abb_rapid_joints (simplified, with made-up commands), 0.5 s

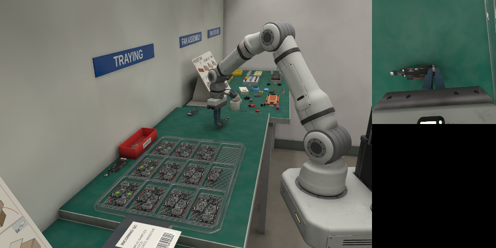R joints 55 30 95 0 54 -21, 382 -454 918, 0 0 -100, 56 83 0, 6. Torso joints 430. Base. Camera 490 873 1410, 3 -93 -35, -100 -2 -3
MoveAbsJ [54.8,30.2,95.5,0.2,54.4,-21.0], v10, fine, tool0;
g_MoveTo 5.6;
Set_torso [429.7];
Set_base [0.0,0.0,0.0];

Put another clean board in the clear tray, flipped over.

MoveAbsJ [56.9,18.5,115.3,0.0,46.8,-3.9], v300, fine, tool0;
g_MoveTo 5.8;
